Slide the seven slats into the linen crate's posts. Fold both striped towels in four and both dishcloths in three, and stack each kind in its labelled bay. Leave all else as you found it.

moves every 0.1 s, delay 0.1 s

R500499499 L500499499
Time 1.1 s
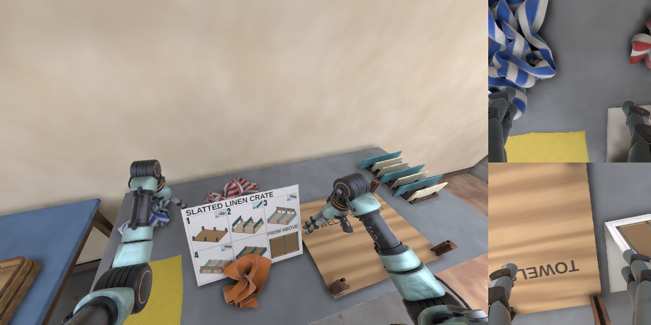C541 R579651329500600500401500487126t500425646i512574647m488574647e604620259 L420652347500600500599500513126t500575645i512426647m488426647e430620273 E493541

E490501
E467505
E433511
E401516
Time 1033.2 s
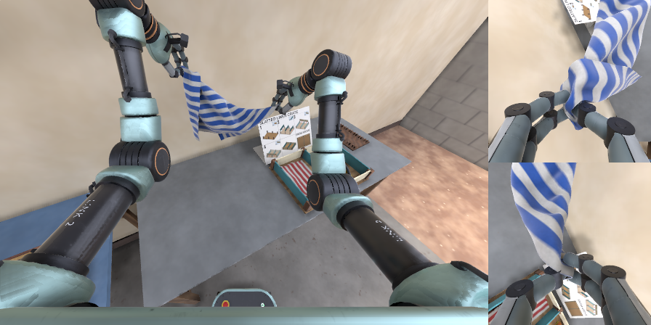C548 R531581395459574554500441581000t500494645i512501646m488503646e556592305 L450548394513575565489567426000t500507645i512493645m488496646e442571312 E500548

Lt500516501i500486501m500483501
Lt500518501i500484501m500482501
Lt500510501i500491501m500490501
Lt500503500i500497500m500497500
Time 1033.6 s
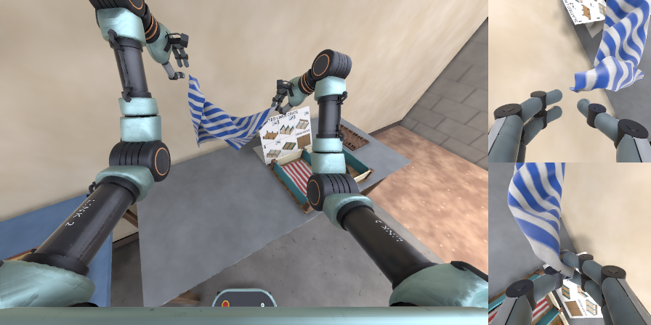C548 R531581395459574554500441581000t500494645i512501646m488503646e556592305 L450548394513575565489567426023t500521645i512481646m488481647e442571312 E500548

hold
Lt500499500
hold
hold
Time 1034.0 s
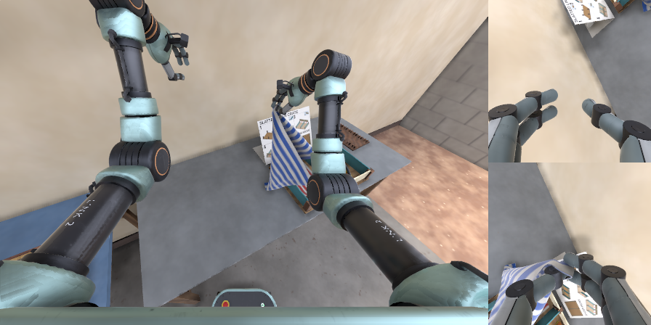C548 R531581395459574554500441581000t500494645i512501646m488503646e556592305 L450548394513575565489567426030t500524645i512477646m488477647e442571312 E500548

hold
hold
hold
hold
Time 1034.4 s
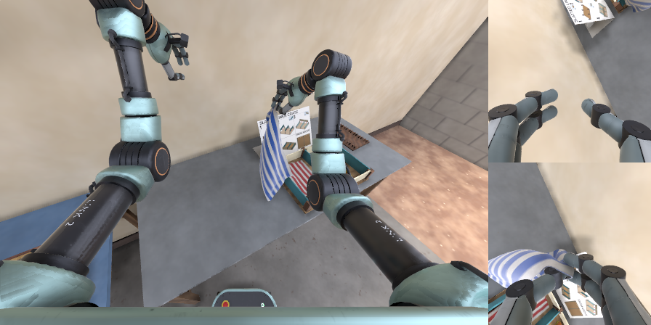C548 R531581395459574554500441581000t500494645i512501646m488503646e556592305 L450548394513575565489567426029t500524645i512477646m488477647e442571312 E500548

hold
R498495499499500499500 L497503495500500499500
R496489500497501497500 L492508490500500497500
R494482502496502496500 L486516484500500495500
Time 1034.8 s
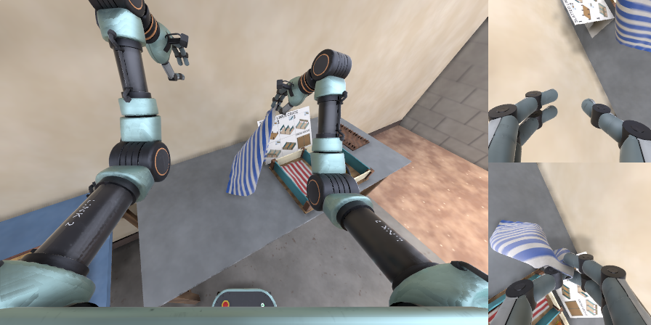C548 R531580395460574553500442581000t500494645i512501646m488503646e556591305 L449549394514575565490567426029t500524645i512477646m488477647e441572312 E500548

R491478502494504494500 L482522479500499494500
R489474502492505493500 L481529475499499493500
R489473501492505492500 L482534473499500492500
R490476499493504493500 L487538474499503491500
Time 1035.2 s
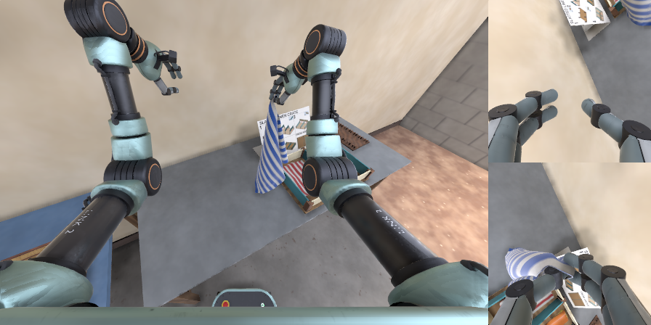C548 R528572396468582548500449586000t500494645i512501646m488503646e551579310 L443558386519573565496567426029t500524645i512477646m488477647e432584308 E500548

R490480498493503494500 L492541476498505490500
R491483498494502496500 L495543477497506490500
R492485497495501497500 L497545477497507491500
R492487497496501498500 L499546478497508491500
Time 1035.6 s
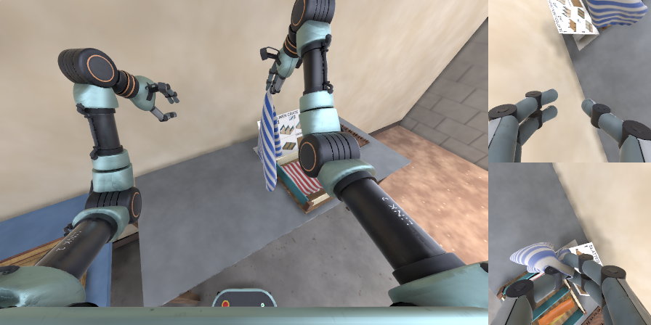C548 R524564396478589541499458591000t500494645i512501646m488503646e546564313 L439575376532571562501565424029t500524645i512477646m488477647e417599295 E500548

R492488496496501498500 L500547479497508490500
R493489496496501498500 L502546482498508490500
R494491496496501497500 L504548484497508490500
R494492496497501498500 L506549486496508490500
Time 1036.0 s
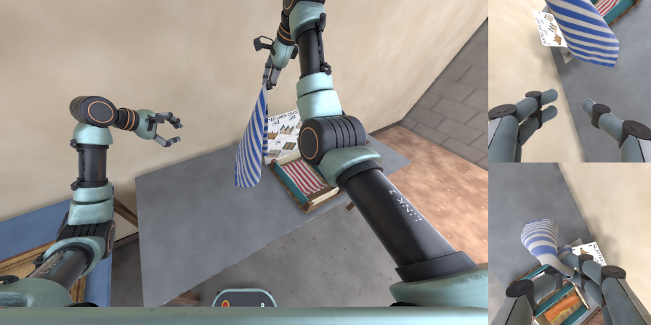C548 R521559395481592535499464593000t500494645i512501646m488503646e544554313 L439595368548568555501563422029t500524645i512477646m488477647e403609278 E500548

R495493495497501499500 L508551489495507491500
R496494495498500499500 L510552491495507491500
R496494495498500499500 L512553492495507490500
R496496495497501499500 L512549493495506490500
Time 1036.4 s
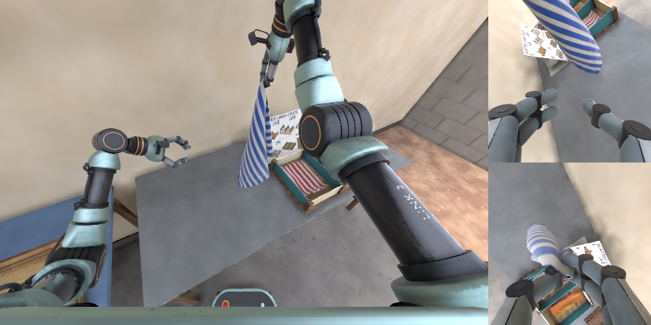C548 R518556394484594531499468595000t500494645i512501646m488503646e542548312 L443617363563564545501557418029t500524645i512477646m488477647e402616266 E500548

R497495495497501499500 L512545495495506491500
R497497495498500499500 L512541497494503490500
R498497496499500499500 L511535500493500489500
R499499496499500499500 L510531501492496489500
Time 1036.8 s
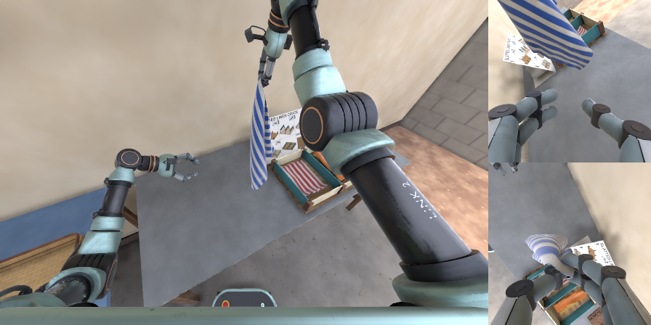C548 R516555392486595528500472596000t500494645i512501646m488503646e541543312 L448637361575556535502550413029t500524645i512477646m488477647e408621263 E500548

R499498496499500500500 L510528501491493489500
R499498496 L511527501490491488500
R499498496499500500500 L512525502490490488500
R499499497 L512523502490490488500
